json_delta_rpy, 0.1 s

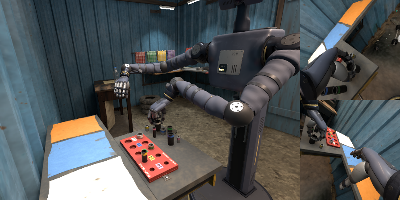R 527 -407 952, 20 28 -94, 53 77 34, 96, tips 15 -12 123, 21 106 124, 4 106 125, -13 107 122, -28 104 102. L 449 -156 850, 0 0 -100, -94 34 0, 25, tips 15 -26 124, 24 -65 126, 6 -66 125, -10 -40 61, -21 -40 55. Base. Camera 850 501 1207, -46 -84 -29, -87 50 -5

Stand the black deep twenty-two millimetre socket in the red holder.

{"left": {"position": {"x": 0.1, "y": -0.3, "z": 2.6}, "grip": 0.10}}
